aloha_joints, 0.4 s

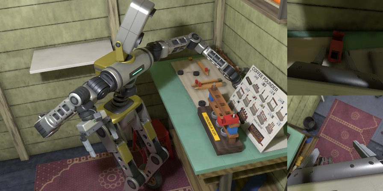R joints 153 98 -109 112 -88 109 -165, 336 -471 362, 42 0 -91, 0 -100 0, 110. L joints 74 77 -109 74 -128 28 66, 480 619 30, 53 36 -77, 57 -82 0, 54. Torso joints 405. Base. Camera 1027 -1013 1162, -54 62 -57, 78 62 -7
[1.298, 1.340, -1.900, 1.298, -2.242, 0.487, 1.150, 0.49, 2.664, 1.718, -1.905, 1.952, -1.540, 1.902, -2.887, 1.00, 0.405, 0.000, 0.000, 0.000]

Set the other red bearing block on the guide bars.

[1.291, 1.342, -1.897, 1.301, -2.262, 0.478, 1.172, 0.12, 2.664, 1.718, -1.905, 1.952, -1.540, 1.902, -2.886, 1.00, 0.405, 0.000, 0.000, 0.000]
